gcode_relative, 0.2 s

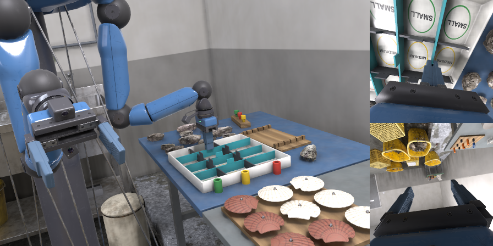R 459 -452 335, 77 -47 -43, 52 85 0, 94. L 314 356 54, 0 1 -100, -73 69 0, 3. Base. Camera 800 -798 501, -43 86 -26, 90 41 -13

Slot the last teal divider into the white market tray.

T2 G91 G1 X0.3 Y0.2 Z-4.7 A-0.6 B0.4 C0.0 S0.1
